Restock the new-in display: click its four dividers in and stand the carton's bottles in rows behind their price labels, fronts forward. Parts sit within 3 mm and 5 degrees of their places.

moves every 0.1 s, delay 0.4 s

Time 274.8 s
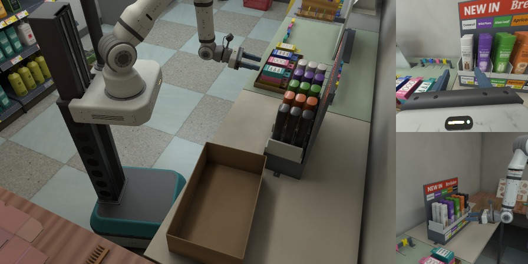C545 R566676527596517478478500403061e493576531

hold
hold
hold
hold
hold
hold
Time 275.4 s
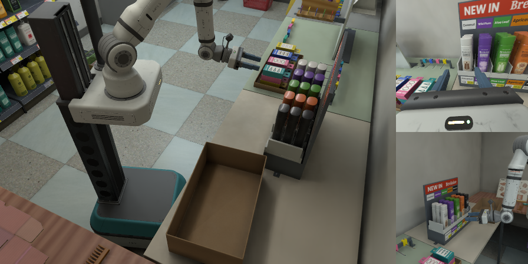C545 R566677527596517478478500403061e493576531

hold
hold
hold
hold
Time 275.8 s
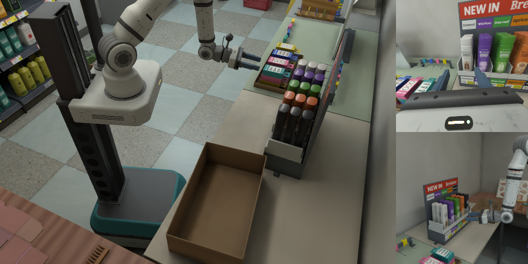C545 R566677527596517478478500403061e493576531

done
